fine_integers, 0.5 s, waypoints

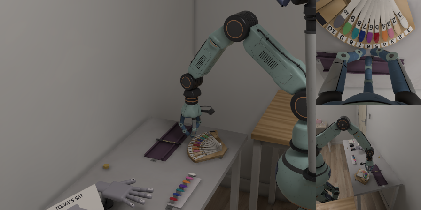R 485 -89 848, -1 3 -100, 35 94 2, 13, tips 0 -15 147, 12 7 147, -12 7 146. Base. Camera -230 1511 1753, 44 -80 -40, -88 -47 -3
48453,-8916,84803,-5556,-30756,-423,1272,0,-1493,14674,1228,715,14675,-1209,693,14625,0,0,0

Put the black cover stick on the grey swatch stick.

56952,-6052,83094,263,-31349,-726,1280,0,-1501,14674,1204,688,14611,-1224,691,14623,4,-1,0
